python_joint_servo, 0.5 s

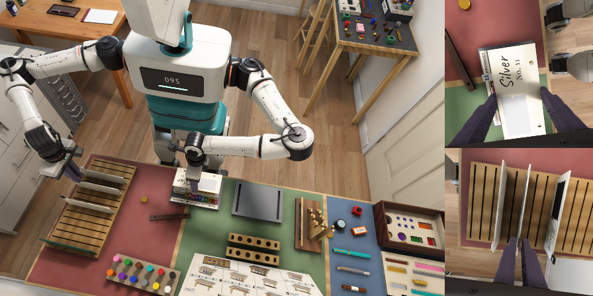R joints 79 68 -82 113 -95 89 -42, 409 -321 121, 0 0 -100, 100 -5 0, 10. L joints 97 34 -110 127 -95 74 2, 323 111 92, 0 0 -100, -100 1 0, 79. Torso joints 385. Base. Camera 743 226 1032, -53 -4 -85, -16 99 5
right.servo_j([1.374, 1.184, -1.437, 1.980, -1.660, 1.552, -0.729])
right.gripper.move(0.010)
left.servo_j([1.692, 0.597, -1.915, 2.216, -1.657, 1.289, 0.034])
left.gripper.move(0.079)
torso.move(0.385)
base.move(0.000, 0.000, 0.000)

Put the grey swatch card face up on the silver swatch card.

right.servo_j([1.289, 1.171, -1.476, 1.958, -1.736, 1.456, -0.729])
left.servo_j([1.655, 0.582, -1.938, 2.197, -1.705, 1.268, 0.044])
left.gripper.move(0.069)
